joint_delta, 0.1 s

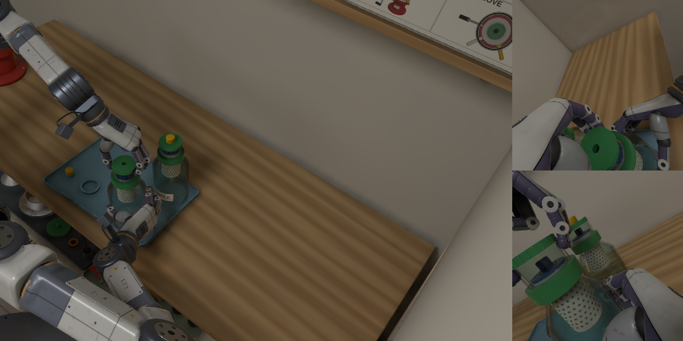R joints 84 79 -128 143 -49 -38 -172, 409 -135 91, 29 90 -32, 96 -28 9, 89, tips 15 -3 124, 21 104 125, 4 99 126, -13 96 122, -28 97 106. L joints 108 14 -88 111 82 -63 49, 413 -128 205, -1 0 -100, -57 82 0, 49, tips 16 -13 124, 24 -78 125, 6 -77 125, -10 -43 56, -22 -42 51. Torso joints 591. Base. Camera -77 -850 1111, 56 40 -72, 66 -74 11

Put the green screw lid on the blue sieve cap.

R500499500499500500499485t499530500i499491503m501490500r500497501l500501500 L438513542445625531170486t501473494i499514497m500513496r500500500l501501501
